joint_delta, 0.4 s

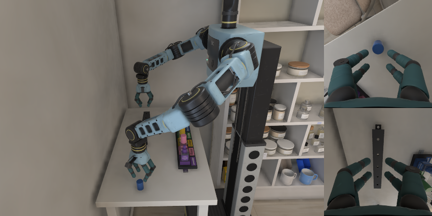R joints 54 48 -71 101 -115 85 51, 458 -210 166, 0 0 -100, -100 2 0, 30, tips 18 -23 131, 19 23 131, -19 23 131, -19 -23 131. L joints 68 49 -105 85 -104 58 13, 462 275 63, 0 0 -100, 87 -49 0, 39, tips 19 28 131, 19 -28 131, -19 -28 131, -19 28 131. Torso joints 897. Base. Camera 373 977 741, -1 -89 -46, -100 4 -4

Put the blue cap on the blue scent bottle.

R500500500499500500500499t500500500i500500500m500501500r500500500 L483484498469500482490494t500495500i500505500m500505500r500495500 B500500500
